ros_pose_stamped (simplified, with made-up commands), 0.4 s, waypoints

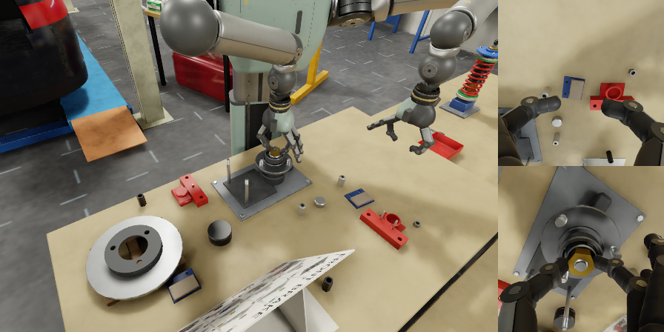R 270 -5 133, 0 0 -100, 46 89 0, 25, tips 0 -23 144, 23 78 145, 0 20 146, -23 81 144. L 374 342 194, 0 2 -100, 92 40 1, 42, tips 0 31 129, 23 -103 129, 0 -29 131, -23 -103 129. Base. Camera 968 -192 707, -73 11 -67, 14 99 1
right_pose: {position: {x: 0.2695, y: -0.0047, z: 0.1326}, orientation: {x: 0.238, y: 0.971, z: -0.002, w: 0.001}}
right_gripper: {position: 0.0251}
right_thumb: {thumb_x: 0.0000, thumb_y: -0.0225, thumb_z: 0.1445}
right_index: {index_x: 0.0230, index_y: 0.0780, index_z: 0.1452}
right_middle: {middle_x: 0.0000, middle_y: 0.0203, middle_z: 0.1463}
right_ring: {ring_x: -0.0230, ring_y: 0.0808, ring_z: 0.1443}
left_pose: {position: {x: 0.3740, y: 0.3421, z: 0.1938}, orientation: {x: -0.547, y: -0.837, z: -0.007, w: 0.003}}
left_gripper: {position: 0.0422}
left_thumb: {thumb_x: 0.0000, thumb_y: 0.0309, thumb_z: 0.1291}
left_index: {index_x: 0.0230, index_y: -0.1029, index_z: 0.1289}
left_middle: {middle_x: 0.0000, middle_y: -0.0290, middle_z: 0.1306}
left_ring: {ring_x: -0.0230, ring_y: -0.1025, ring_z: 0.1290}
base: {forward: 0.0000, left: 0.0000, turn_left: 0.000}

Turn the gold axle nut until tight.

right_pose: {position: {x: 0.2694, y: -0.0046, z: 0.1341}, orientation: {x: 0.246, y: 0.969, z: -0.003, w: 0.001}}
right_gripper: {position: 0.0269}
right_thumb: {thumb_x: 0.0000, thumb_y: -0.0236, thumb_z: 0.1445}
right_index: {index_x: 0.0230, index_y: 0.0788, index_z: 0.1444}
right_middle: {middle_x: 0.0000, middle_y: 0.0218, middle_z: 0.1464}
right_ring: {ring_x: -0.0230, ring_y: 0.0804, ring_z: 0.1444}
left_pose: {position: {x: 0.3740, y: 0.3420, z: 0.1938}, orientation: {x: -0.547, y: -0.837, z: -0.007, w: 0.003}}
left_gripper: {position: 0.0420}
left_thumb: {thumb_x: 0.0000, thumb_y: 0.0307, thumb_z: 0.1293}
left_index: {index_x: 0.0230, index_y: -0.1028, index_z: 0.1290}
left_middle: {middle_x: 0.0000, middle_y: -0.0291, middle_z: 0.1305}
left_ring: {ring_x: -0.0230, ring_y: -0.1025, ring_z: 0.1289}
